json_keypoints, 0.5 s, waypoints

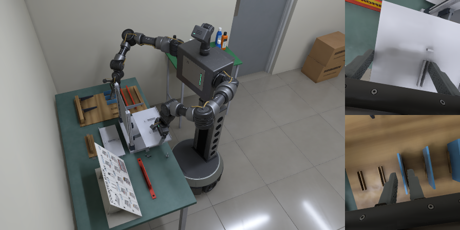R 517 -498 935, 33 -9 -94, -26 -97 0, 20. L 515 131 1061, 22 -21 -95, -23 -96 15, 104. Base. Camera 1158 1083 2428, -44 -55 -72, -80 60 3
{"right": {"points": [477.5, -487.5, 1047.5, 522.4, -478.7, 934.7, 511.9, -517.6, 934.7]}, "left": {"points": [489.1, 156.0, 1175.7, 500.4, 71.7, 1070.7, 529.5, 190.7, 1051.5]}, "base": [0.0, 0.0, 0.000]}

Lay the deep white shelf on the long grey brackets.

{"right": {"points": [477.0, -486.5, 1047.5, 522.1, -478.0, 934.8, 511.6, -517.0, 934.9]}, "left": {"points": [459.3, 29.7, 1173.1, 470.9, -45.2, 1064.0, 500.6, 64.2, 1051.6]}, "base": [-0.4, 0.0, 0.000]}
